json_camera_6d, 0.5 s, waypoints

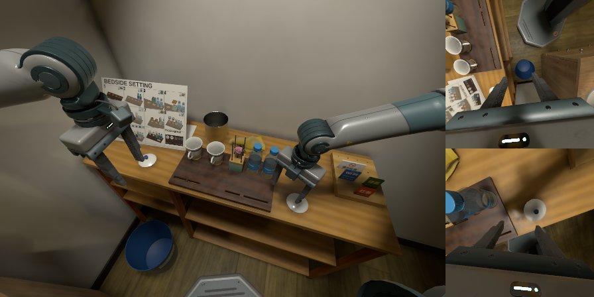R 223 145 622, -1 67 74, 67 55 -49, 86. L -242 52 461, 0 67 74, -30 71 -64, 68. Base. Camera 654, 0 -67 -74
{"right": {"position": [0.223, 0.145, 0.622], "rotation": [0.740, -0.495, 0.455, 0.672, 0.552, -0.494], "gripper": 0.086}, "left": {"position": [-0.242, 0.052, 0.461], "rotation": [0.955, 0.217, -0.200, -0.295, 0.708, -0.641], "gripper": 0.068}, "base": [0.000, 0.000, 0.000]}

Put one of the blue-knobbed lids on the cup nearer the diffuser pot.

{"right": {"position": [0.276, 0.176, 0.628], "rotation": [0.739, -0.498, 0.453, 0.674, 0.546, -0.498], "gripper": 0.086}, "left": {"position": [-0.242, 0.052, 0.461], "rotation": [0.952, 0.230, -0.204, -0.308, 0.706, -0.638], "gripper": 0.068}, "base": [-0.001, 0.000, 0.000]}
